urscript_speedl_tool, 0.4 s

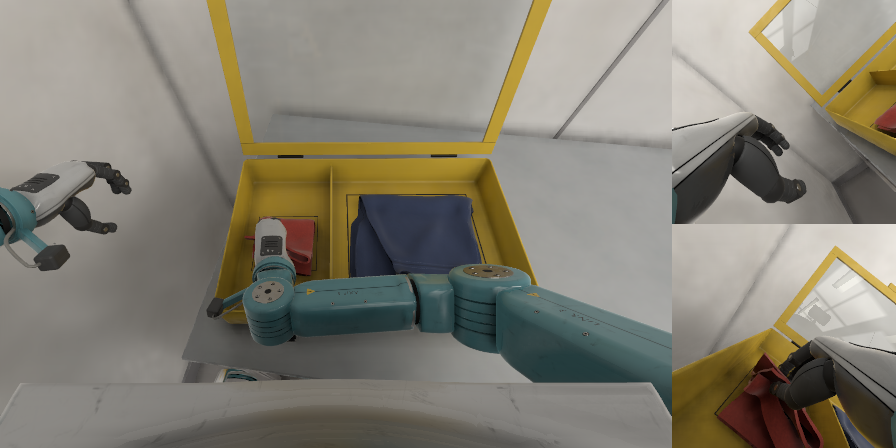R -131 535 288, -14 90 40, -2 -41 91, 0, tips 20 42 123, 24 59 126, 4 55 124. L -359 400 283, 2 96 27, -7 27 -96, 50, tips 15 -14 124, 21 -79 125, 4 -79 126. Base. Head 0 58. Camera 603, 0 85 53, 100 0 0

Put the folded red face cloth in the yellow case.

speedl(in_tool([-0.001, -0.025, 0.012, 0.06, 0.00, 0.01]), a=5) # right
rq_move(255) # right
set_thumb([0.000, 0.000, 0.000]) # right
set_index([0.000, 0.000, 0.000]) # right
set_middle([0.000, 0.000, 0.000]) # right
speedl(in_tool([0.000, 0.000, 0.000, 0.00, 0.00, 0.00]), a=5) # left
rq_move(123) # left
set_thumb([0.000, 0.000, 0.000]) # left
set_index([0.000, 0.000, 0.000]) # left
set_middle([0.000, 0.000, 0.000]) # left
set_base([0.000, 0.000, 0.000])
set_head([0.00, 0.00])
